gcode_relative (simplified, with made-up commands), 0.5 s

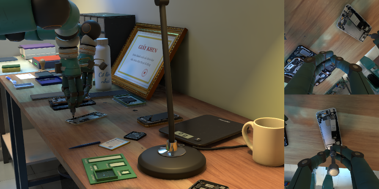R 499 -83 65, 0 0 -100, 15 -99 0, 4, tips 0 -11 144, 12 10 146, -12 11 146. L 564 47 53, -28 -13 -95, -70 -65 29, 0, tips 0 5 145, 12 -3 147, -12 -5 146. Base. Camera 172 -1256 391, 43 87 -25, 90 -45 -2

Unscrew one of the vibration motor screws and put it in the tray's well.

T1 G91 G1 X0.4 Y0.2 Z6.0 A0.0 B0.0 C0.0 S0.0
